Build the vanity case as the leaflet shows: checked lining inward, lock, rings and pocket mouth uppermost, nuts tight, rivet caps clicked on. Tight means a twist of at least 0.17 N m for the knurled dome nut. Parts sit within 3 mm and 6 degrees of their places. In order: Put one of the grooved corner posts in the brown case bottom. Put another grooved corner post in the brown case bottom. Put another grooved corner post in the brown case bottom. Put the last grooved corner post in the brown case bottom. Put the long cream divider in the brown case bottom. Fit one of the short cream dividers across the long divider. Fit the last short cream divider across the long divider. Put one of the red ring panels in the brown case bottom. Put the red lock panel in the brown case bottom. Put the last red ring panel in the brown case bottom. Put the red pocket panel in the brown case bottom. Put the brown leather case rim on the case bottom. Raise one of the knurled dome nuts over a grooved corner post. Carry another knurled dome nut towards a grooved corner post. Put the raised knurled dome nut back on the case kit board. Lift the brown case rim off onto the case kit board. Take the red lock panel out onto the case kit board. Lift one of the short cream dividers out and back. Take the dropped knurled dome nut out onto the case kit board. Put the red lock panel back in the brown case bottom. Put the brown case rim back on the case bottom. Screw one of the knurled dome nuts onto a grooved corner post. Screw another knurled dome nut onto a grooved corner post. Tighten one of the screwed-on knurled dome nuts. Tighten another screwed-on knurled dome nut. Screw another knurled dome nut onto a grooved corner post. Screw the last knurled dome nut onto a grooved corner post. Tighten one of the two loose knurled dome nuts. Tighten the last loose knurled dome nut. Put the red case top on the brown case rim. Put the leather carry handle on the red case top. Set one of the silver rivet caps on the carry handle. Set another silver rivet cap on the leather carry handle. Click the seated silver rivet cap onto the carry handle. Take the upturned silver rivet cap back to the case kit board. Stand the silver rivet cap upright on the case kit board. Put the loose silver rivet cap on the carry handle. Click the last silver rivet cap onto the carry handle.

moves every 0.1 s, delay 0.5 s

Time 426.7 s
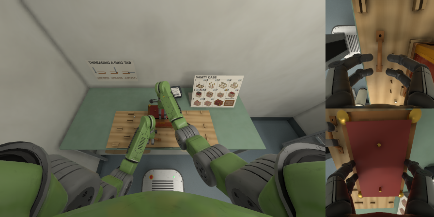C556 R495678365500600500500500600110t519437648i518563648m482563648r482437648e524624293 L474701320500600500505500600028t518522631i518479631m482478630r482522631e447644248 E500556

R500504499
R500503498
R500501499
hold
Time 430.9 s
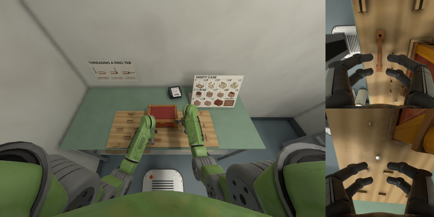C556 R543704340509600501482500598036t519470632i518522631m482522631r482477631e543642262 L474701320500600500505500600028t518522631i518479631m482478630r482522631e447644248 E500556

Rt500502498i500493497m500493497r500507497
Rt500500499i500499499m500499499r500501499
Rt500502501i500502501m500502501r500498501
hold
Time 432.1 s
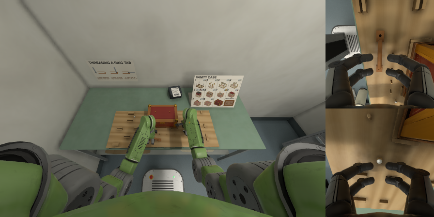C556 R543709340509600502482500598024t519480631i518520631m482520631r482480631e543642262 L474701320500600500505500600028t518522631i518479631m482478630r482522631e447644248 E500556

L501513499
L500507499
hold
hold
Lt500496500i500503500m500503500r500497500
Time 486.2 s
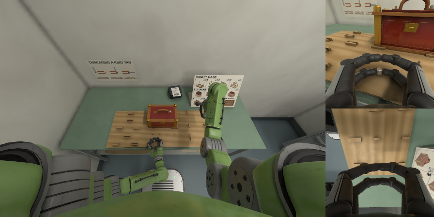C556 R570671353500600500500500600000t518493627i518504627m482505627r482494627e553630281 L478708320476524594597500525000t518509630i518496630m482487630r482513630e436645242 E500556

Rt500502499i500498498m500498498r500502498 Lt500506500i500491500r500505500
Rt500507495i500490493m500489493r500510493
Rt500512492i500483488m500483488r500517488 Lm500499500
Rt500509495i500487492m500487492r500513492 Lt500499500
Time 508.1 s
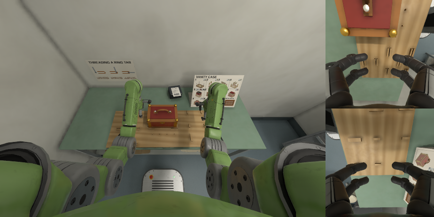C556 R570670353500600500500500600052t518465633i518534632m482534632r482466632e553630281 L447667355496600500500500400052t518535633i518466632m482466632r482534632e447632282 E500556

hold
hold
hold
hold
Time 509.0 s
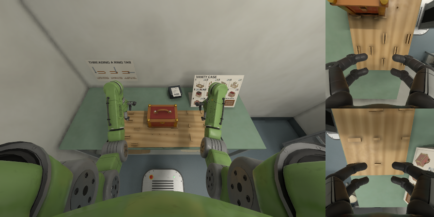C556 R570670353500600500500500600050t518467632i518533632m482533632r482467632e553630281 L432664350500600500500500400050t518533632i518467632m482466632r482533632e441630278 E500556

Le500487499
R500499498 L500499499
hold
hold
hold
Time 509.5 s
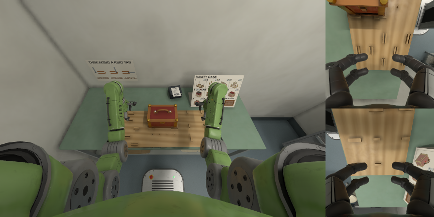C556 R570670353500600500500500600050t518467632i518533632m482533632r482467632e553630281 L432664349500600500500500400050t518533632i518467632m482466632r482533632e441630278 E500556

hold
hold
hold
hold
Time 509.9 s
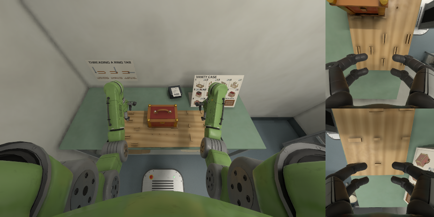C556 R570670353500600500500500600050t518467632i518533632m482533632r482467632e553630281 L432664349500600500500500400050t518533632i518467632m482466632r482533632e441630278 E500556

hold
hold
hold
hold
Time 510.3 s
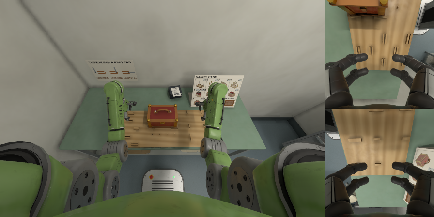C556 R570670353500600500500500600050t518467632i518533632m482533632r482467632e553630281 L432664349500600500500500400050t518533632i518467632m482466632r482533632e441630278 E500556

hold
hold
hold
hold
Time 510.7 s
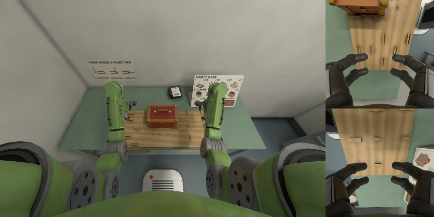C556 R570670353500600500500500600050t518467632i518533632m482533632r482467632e553630281 L432664349500600500500500400050t518533632i518467632m482466632r482533632e441630278 E500556

done
